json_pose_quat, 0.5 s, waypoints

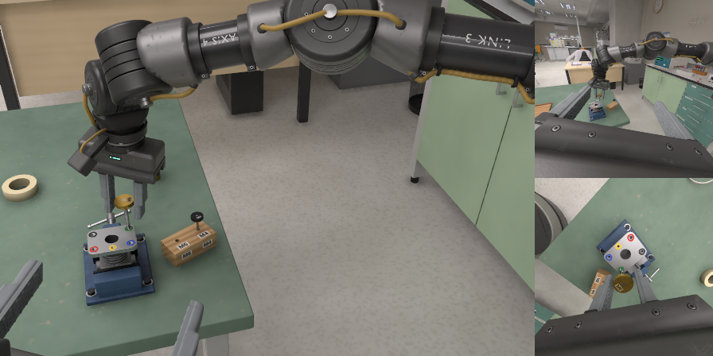R 730 -168 129, 10 2 -99, 98 15 10, 36. L 499 173 365, 21 -97 -7, -96 -20 -18, 110. Camera 300 404 686, 27 -76 -59, -94 -34 2
{"right": {"position": [0.730, -0.168, 0.129], "rotation": [0.032, 0.651, 0.757, 0.039], "gripper": 0.036}, "left": {"position": [0.499, 0.173, 0.365], "rotation": [0.377, 0.525, -0.509, 0.568], "gripper": 0.110}}

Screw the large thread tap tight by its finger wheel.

{"right": {"position": [0.730, -0.168, 0.128], "rotation": [0.032, 0.630, 0.775, 0.037], "gripper": 0.026}}
